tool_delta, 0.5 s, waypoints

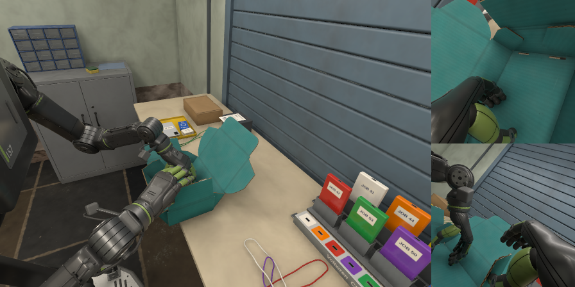R -100 446 458, 35 67 65, 32 -74 59, 61, tips 15 9 124, 21 85 126, 4 86 125, -12 86 122, -27 88 109. L -123 571 610, -11 99 1, -99 -11 13, 53, tips 14 -13 124, 21 -82 125, 4 -81 125, -12 -81 122, -28 -83 110. Base. Camera 592, 1 55 84, 100 -2 0

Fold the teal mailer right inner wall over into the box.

R495495500502502499507t502495501i500503500m500503500r500503500l500502500 L500506515494500500519t501510500i500494501m500485500r500490500l500491498 B500500500
